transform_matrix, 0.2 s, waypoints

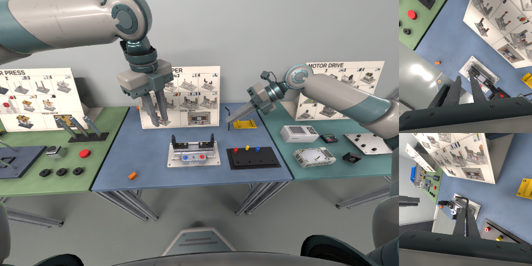R 538 -155 150, 1 73 -68, 13 -68 -72, 5. L 473 106 228, 0 0 -100, 74 -67 -1, 26. Base. Camera 135 -6 524, 67 -4 -74, -6 -100 0
right matrix: 0.992 0.128 0.006 0.538 0.083 -0.679 0.729 -0.155 0.097 -0.723 -0.684 0.150; gripper: 0.005
left matrix: 0.675 0.738 -0.005 0.473 0.738 -0.675 0.003 0.106 -0.001 -0.005 -1.000 0.228; gripper: 0.026
base: 0.000 0.000 0.000

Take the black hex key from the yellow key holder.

right matrix: 0.778 0.628 0.002 0.511 0.352 -0.439 0.826 -0.123 0.520 -0.642 -0.563 0.174; gripper: 0.000
left matrix: 0.865 0.501 -0.002 0.475 0.501 -0.865 -0.004 0.031 -0.004 0.003 -1.000 0.252
